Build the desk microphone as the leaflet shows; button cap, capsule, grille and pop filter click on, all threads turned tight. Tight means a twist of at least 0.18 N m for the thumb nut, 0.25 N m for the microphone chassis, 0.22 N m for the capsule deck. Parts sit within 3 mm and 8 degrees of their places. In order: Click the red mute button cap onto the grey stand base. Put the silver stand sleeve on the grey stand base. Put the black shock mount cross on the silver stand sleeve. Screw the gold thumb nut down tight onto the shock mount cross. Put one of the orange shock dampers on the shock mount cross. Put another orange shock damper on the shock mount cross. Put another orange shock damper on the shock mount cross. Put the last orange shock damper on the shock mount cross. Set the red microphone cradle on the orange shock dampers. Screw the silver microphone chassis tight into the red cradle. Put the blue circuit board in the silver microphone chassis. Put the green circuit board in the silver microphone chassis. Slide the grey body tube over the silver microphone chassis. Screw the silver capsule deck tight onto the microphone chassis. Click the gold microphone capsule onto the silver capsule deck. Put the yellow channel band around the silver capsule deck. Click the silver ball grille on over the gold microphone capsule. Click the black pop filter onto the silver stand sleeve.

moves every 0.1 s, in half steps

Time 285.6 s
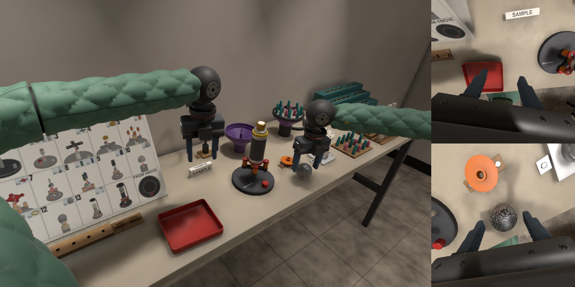C532 R584638431500600500597500525074e705581393 L494605399500600500597500524059e401546314

R500516498
R498504498
hold
hold
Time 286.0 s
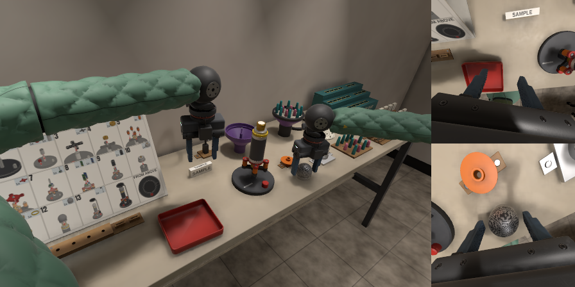C532 R585641431500600500597500525074e705582393 L494605399500600500597500524059e401546314

R500496498502502500460
R500496498502502500460
R500496498500500500460
R500496498500500500460
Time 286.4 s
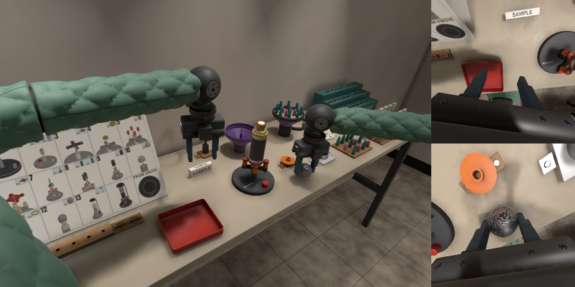C532 R585641431500600500597500524052e705582393 L494605399500600500597500524059e401546314

R498496498500500500490
R498496496500500500490
R500498496500500500490
R500498498
hold
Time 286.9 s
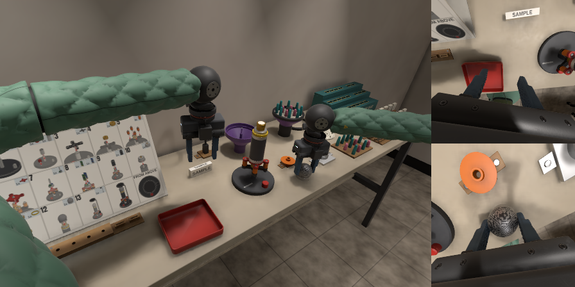C532 R585641431500600500597500524052e705582393 L494605399500600500597500524059e401546314

hold
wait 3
R500486498
R500470498
R498438498
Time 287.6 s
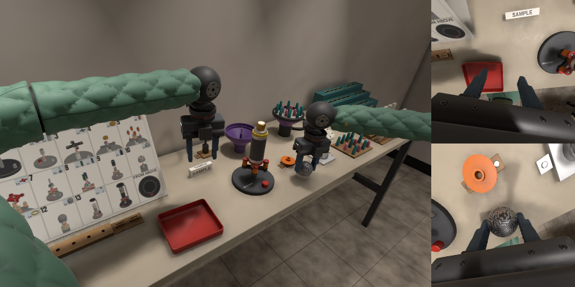C532 R585637431500600500597500524052e705581393 L494605399500600499597500524059e401546314

R498408496 L500496496502500500500
R498390496e490460505
R500386498e488458505
R500384498e482458507 L498498498
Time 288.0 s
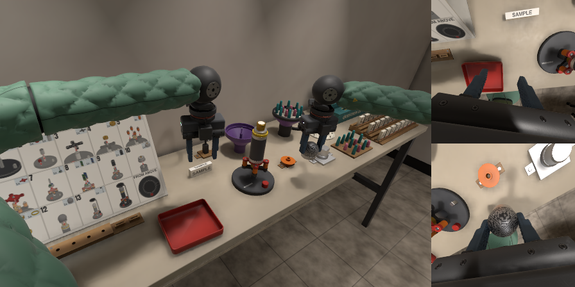C532 R585615431499600500597500524052e705573393 L494605399500600500597500524059e400546314

R494384496e479458509
R474382494e459454521
R449384491e438450532
R411384485e405442548
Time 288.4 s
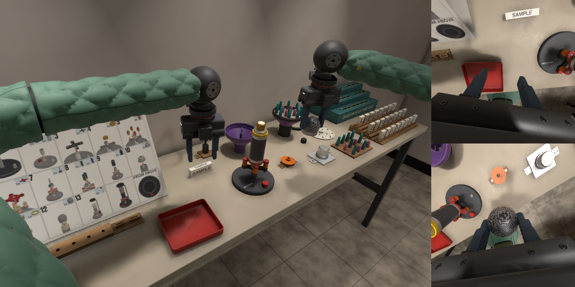C532 R578590430500600500597500524052e698563396 L494605399500600500597500524059e400546314

R379390479e379436555
R362414476e367442554
R364442476e371456546
R381474479e384478539
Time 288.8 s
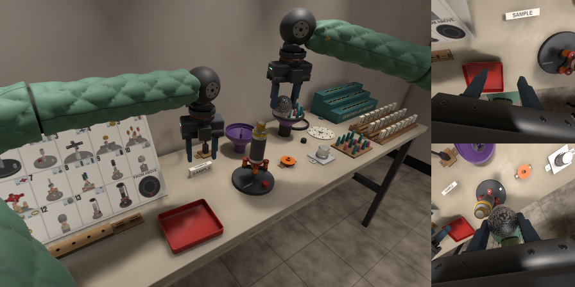C532 R549575426500600500597500524052e673550405 L494605399500600500597500524059e400546314

R403498482e404494532
R441520490e441508522
R478528495e475514512
R498518498
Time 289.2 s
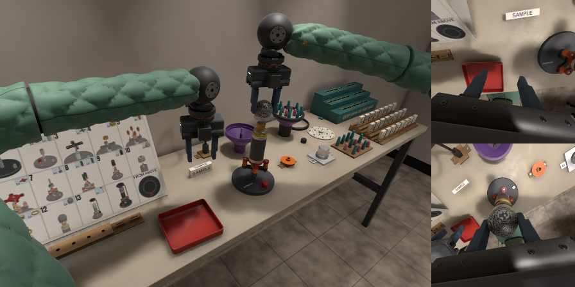C532 R538579424500600500597500524052e661549409 L494605399500600500597500524059e400546314

hold
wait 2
R502498498
hold
R504498498
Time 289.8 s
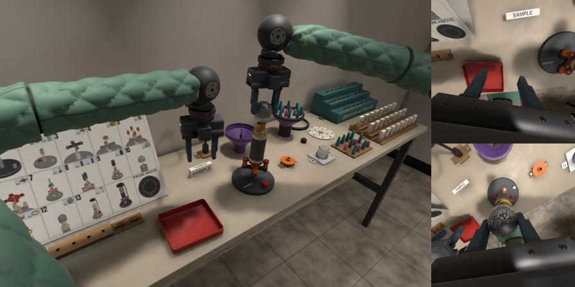C532 R538579424500600500597500524052e661549409 L494605399500600500597500524059e400546314

R504498498
R504498498
hold
hold
R500500498
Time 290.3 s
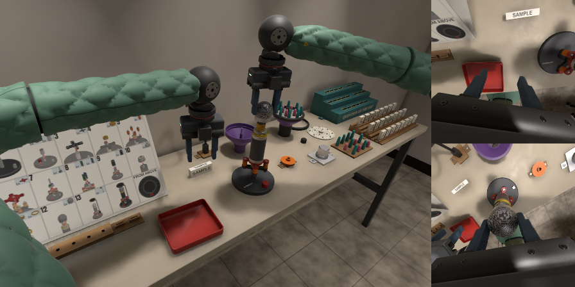C532 R539580424500600500597500524052e661549409 L494605399500600500597500524059e400546314

R500504498
R500514498
R502522498
R502528498
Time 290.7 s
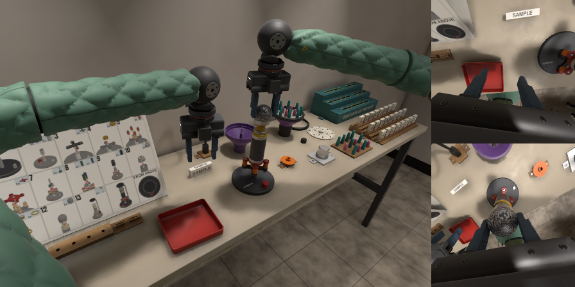C532 R538583424500600500597500524052e662551410 L494605399500600500597500524059e400546314

R502530498
R500528498
R500522498
R502512498
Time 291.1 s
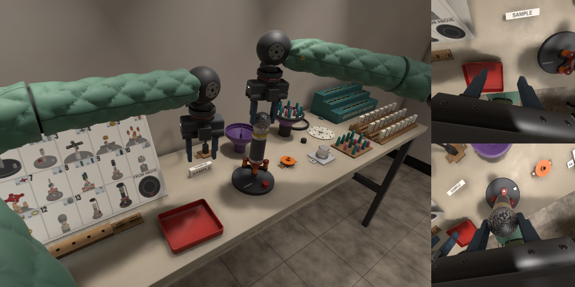C532 R538588424499600500597501524052e662554410 L494605399500600500597500524059e400546314

R502512498
hold
hold
R502514498
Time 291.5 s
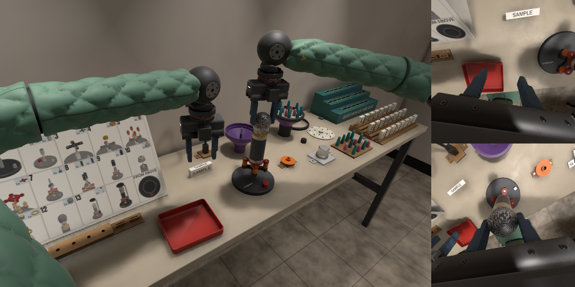C532 R538588424499600500597501524052e663554410 L494605399500600500597500524059e400546314

R502516498
R502518498
R502520498
hold
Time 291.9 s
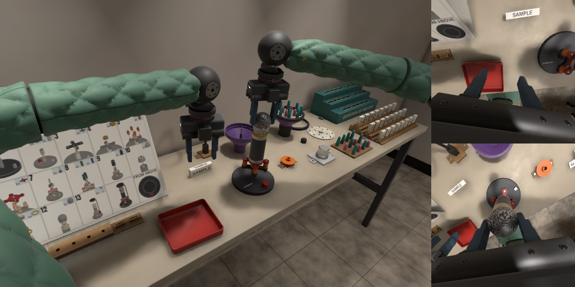C532 R538589424498600500597502524052e663555410 L494605399500600500597500524059e400546314

hold
hold
hold
hold
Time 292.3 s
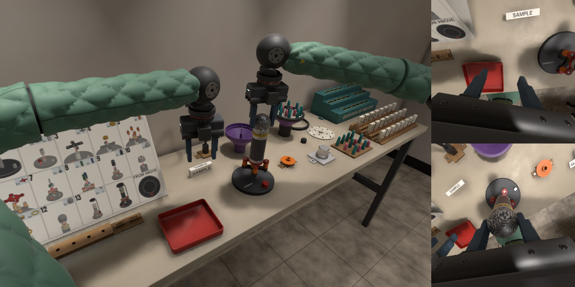C532 R538590424499600500597500524052e663555411 L494605399500600500597500524059e400546314

hold
R502506498500500498510
R502506498500500498507
hold
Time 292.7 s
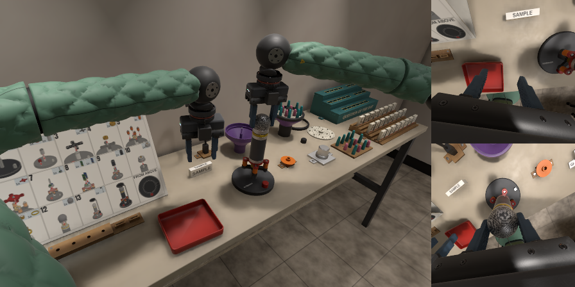C532 R538590424500600501597500524057e662555411 L494605399500600500597500524059e400546314

hold
hold
R502502496
R500512496
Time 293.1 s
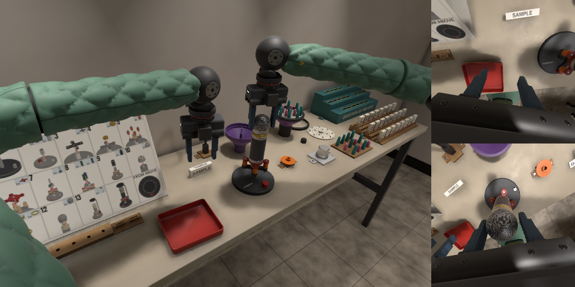C532 R539592424500600500597500524059e663556411 L494605399500600500597500524059e400546314

R500528498
R500538498e496520506
R500540498
R502538496
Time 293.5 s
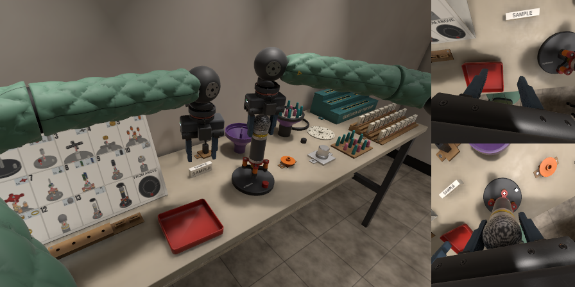C532 R538599424500600500597500524059e663559411 L494605399500600500597500524059e400546314

R502530496
R502522498
R500522498
R500530500
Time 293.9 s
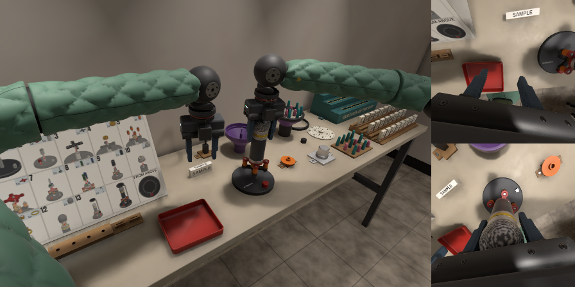C532 R538602423500600501597500524059e663561412 L494605399500600500597500524059e400546314

R502534500
R502536500
hold
hold
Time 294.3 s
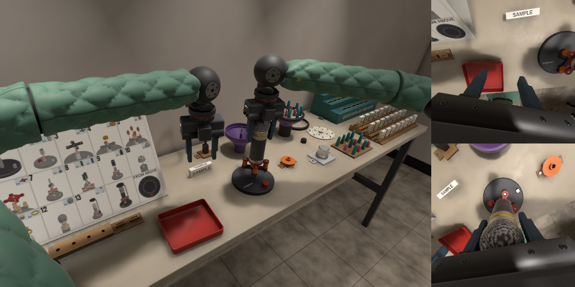C532 R538602423499600501597500524059e663561412 L494605399500600500597500524059e400546315

hold
R504528498
R504520498
R502510498
R502500498498500498497
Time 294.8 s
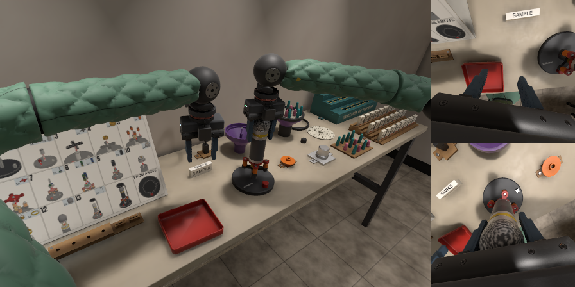C532 R538602423500600501597500524059e663561412 L494606399500600500597500524059e400546315

R502498498498500500496
R502498498500500500500
R502498496500500500497
hold
